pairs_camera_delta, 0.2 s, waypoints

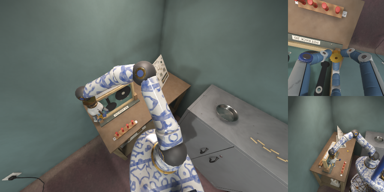R -302 142 679, -1 62 79, -91 32 -26, 24, tips 0 -19 145, 18 10 146, -17 10 146. Base. Camera 835, 0 -63 -78

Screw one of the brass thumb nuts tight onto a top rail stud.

position x=-3 y=-42 z=-28 rotation rx=+0.0 ry=-9.8 rz=-12.3 grip=-15 thumb thumb_x=+0 thumb_y=+10 thumb_z=-5 index index_x=-14 index_y=-8 index_z=-7 middle middle_x=+16 middle_y=-8 middle_z=-8 | base forward=+0 left=+0 turn_left=+0.0
